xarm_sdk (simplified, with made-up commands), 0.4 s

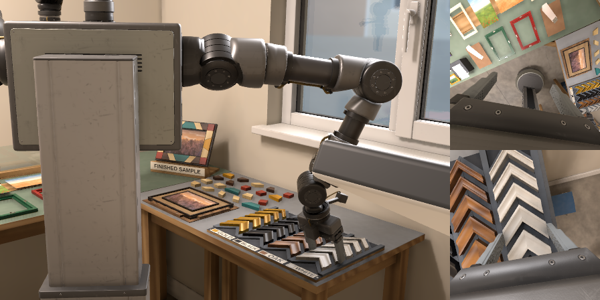R 144 -566 23, 21 -30 -93, -80 -60 1, 87. L 587 236 498, 0 0 -100, 0 -100 0, 110. Base. Camera -1146 -184 619, 97 -8 -23, -8 -100 2
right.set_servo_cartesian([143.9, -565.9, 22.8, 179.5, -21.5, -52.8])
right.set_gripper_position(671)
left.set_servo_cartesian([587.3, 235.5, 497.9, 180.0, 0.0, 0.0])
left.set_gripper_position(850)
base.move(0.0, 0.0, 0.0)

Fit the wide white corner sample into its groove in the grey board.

right.set_servo_cartesian([144.2, -566.0, 22.8, 179.5, -21.5, -52.8])
right.set_gripper_position(787)
left.set_servo_cartesian([587.7, 235.4, 498.0, 180.0, 0.0, 0.0])
base.move(-0.3, 0.0, 0.0)
